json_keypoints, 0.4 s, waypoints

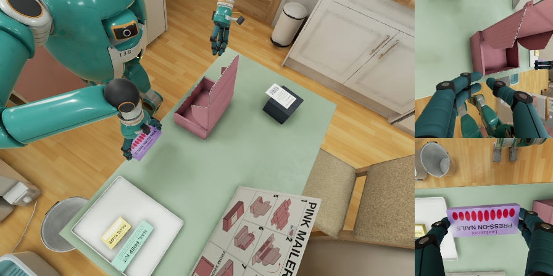R 419 -277 121, 0 0 -100, 0 100 0, 115, tips 0 -67 146, 12 65 147, -12 65 147. L 418 177 166, 24 -57 -78, -13 -82 56, 8, tips 0 13 146, 12 -12 146, -12 -12 146. Base. Camera 684 -423 717, -15 41 -90, 84 53 10
{"right": {"points": [418.6, -277.1, 241.1, 418.8, -344.8, 121.2, 418.7, -209.7, 121.0], "thumb": [0.0, -66.9, 146.2], "index": [11.5, 65.1, 147.4], "middle": [-11.5, 65.5, 147.1]}, "left": {"points": [389.5, 245.7, 259.6, 416.4, 165.7, 173.3, 420.0, 188.4, 157.8], "thumb": [0.0, 13.0, 145.8], "index": [11.5, -11.8, 146.3], "middle": [-11.5, -11.8, 146.5]}, "base": [0.0, 0.0, 0.000]}

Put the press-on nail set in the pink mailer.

{"right": {"points": [419.0, -132.4, 244.3, 420.9, -192.3, 124.2, 417.5, -72.1, 124.4], "thumb": [0.0, -53.4, 148.7], "index": [11.5, 55.0, 149.3], "middle": [-11.5, 54.3, 149.2]}, "left": {"points": [389.6, 245.8, 258.9, 416.4, 165.5, 172.6, 420.0, 188.5, 156.9], "thumb": [0.0, 13.2, 145.4], "index": [11.5, -12.3, 146.3], "middle": [-11.5, -12.2, 147.0]}, "base": [0.2, 0.0, 0.000]}
